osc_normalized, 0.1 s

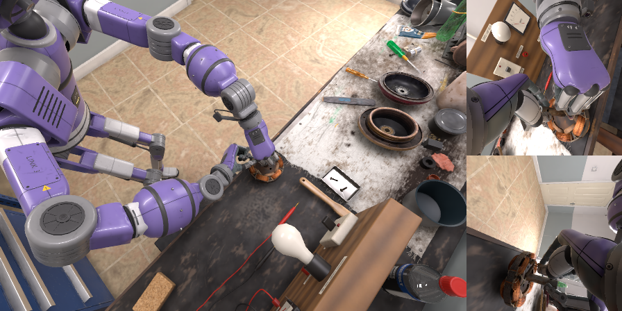R 600 -198 85, 80 18 -57, -22 98 0, 0, tips 16 39 124, 17 54 125, 7 44 66, -10 41 57. L 644 -202 108, 33 8 -94, -22 97 0, 9, tips 15 -33 124, 21 -59 125, 4 -56 125, -12 -52 122. Camera 581 -500 757, -5 43 -90, 100 -3 -7

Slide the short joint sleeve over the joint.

[0.000, 0.000, 0.000, 0.000, 0.000, 0.000, 1.00, -0.001, -0.025, 0.004, -0.002, 0.024, 0.004, 0.000, 0.000, 0.000, 0.000, 0.000, 0.000, 0.000, 0.000, 0.000, 0.000, 0.000, 0.000, 1.00, 0.000, 0.000, 0.000, 0.000, 0.000, 0.000, 0.000, 0.000, 0.000, 0.000, 0.000, 0.000]
